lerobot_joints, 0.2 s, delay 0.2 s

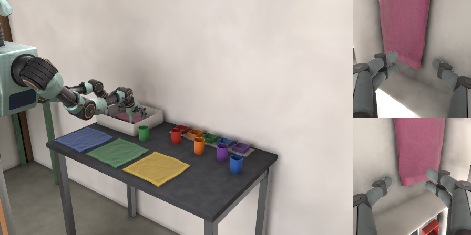R joints 41 -13 49 -9 -57 7, 738 -96 46, 54 8 -84, 84 0 54, 58, tips 0 -44 147, 12 31 146, -12 31 147. L joints 41 -14 48 -10 -56 8, 737 88 46, 54 -9 -83, -84 0 -55, 58, tips 0 44 146, 12 -31 146, -12 -31 147. Torso joints 741. Base. Camera -639 -1422 844, 73 56 -38, 61 -79 -1
{"right_j1.pos": 40.7, "right_j2.pos": -12.8, "right_j3.pos": 48.7, "right_j4.pos": -9.4, "right_j5.pos": -56.5, "right_j6.pos": 6.9, "right_grip.pos": 46, "right_thumb_x.pos": 0.0, "right_thumb_y.pos": -43.6, "right_thumb_z.pos": 146.9, "right_index_x.pos": 11.5, "right_index_y.pos": 31.4, "right_index_z.pos": 146.4, "right_middle_x.pos": -11.5, "right_middle_y.pos": 30.7, "right_middle_z.pos": 146.6, "left_j1.pos": 40.8, "left_j2.pos": -13.5, "left_j3.pos": 48.1, "left_j4.pos": -10.2, "left_j5.pos": -56.2, "left_j6.pos": 7.7, "left_grip.pos": 46, "left_thumb_x.pos": 0.0, "left_thumb_y.pos": 43.6, "left_thumb_z.pos": 146.5, "left_index_x.pos": 11.5, "left_index_y.pos": -31.2, "left_index_z.pos": 146.3, "left_middle_x.pos": -11.5, "left_middle_y.pos": -31.5, "left_middle_z.pos": 146.6, "t1.pos": 741.2, "forward.pos": 0.0, "left.pos": 0.0, "turn_left.pos": 0.0}

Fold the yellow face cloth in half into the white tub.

{"right_j1.pos": 40.0, "right_j2.pos": -13.3, "right_j3.pos": 52.8, "right_j4.pos": -9.5, "right_j5.pos": -60.0, "right_j6.pos": 6.5, "right_grip.pos": 38, "right_thumb_x.pos": 0.0, "right_thumb_y.pos": -33.6, "right_thumb_z.pos": 145.7, "right_index_x.pos": 11.5, "right_index_y.pos": 31.4, "right_index_z.pos": 146.5, "right_middle_x.pos": -11.5, "right_middle_y.pos": 30.8, "right_middle_z.pos": 146.9, "left_j1.pos": 40.2, "left_j2.pos": -14.1, "left_j3.pos": 52.2, "left_j4.pos": -10.5, "left_j5.pos": -59.8, "left_j6.pos": 7.3, "left_grip.pos": 39, "left_thumb_x.pos": 0.0, "left_thumb_y.pos": 34.4, "left_thumb_z.pos": 146.0, "left_index_x.pos": 11.5, "left_index_y.pos": -31.3, "left_index_z.pos": 146.3, "left_middle_x.pos": -11.5, "left_middle_y.pos": -31.4, "left_middle_z.pos": 146.6, "t1.pos": 741.4, "forward.pos": 0.0, "left.pos": -0.2, "turn_left.pos": 0.0}
